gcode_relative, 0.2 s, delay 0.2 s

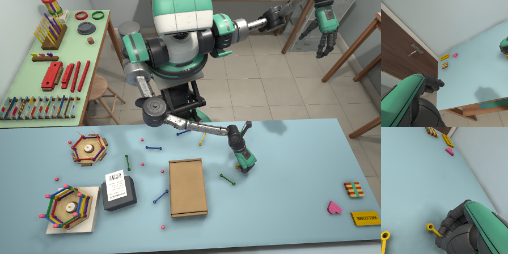R 618 113 21, -1 0 -100, 90 43 -1, 0, tips 16 35 125, 20 49 120, 4 47 120, -12 52 120, -27 66 110. L 360 458 399, 1 0 -100, -100 0 -1, 96, tips 15 12 123, 21 -106 124, 4 -106 125, -13 -107 122, -28 -104 102. Base. Camera 790 -248 912, -44 19 -88, 37 93 1

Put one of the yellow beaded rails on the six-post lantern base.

T1 G91 G1 X-16.2 Y-32.6 Z24.2 A-0.5 B0.6 C1.0 S0.0
